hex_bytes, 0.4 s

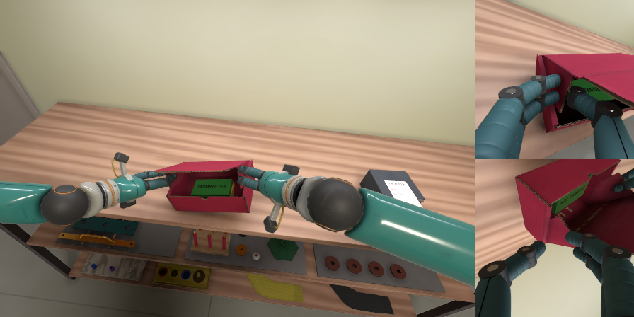R 64 406 346, -37 62 69, -88 -47 -5, 30, tips 0 -20 146, 12 21 147, -12 32 150. L -164 477 404, 57 43 70, 81 -41 -41, 0, tips 0 14 147, 12 -1 145, -12 -1 144. Base. Camera 578, 4 70 71, 100 -6 0

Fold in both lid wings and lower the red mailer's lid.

76FC0584699BC37C3655880064D8078009BB8038009C3808800800800800800800FFF8008708418007D981A8007E880C800800800
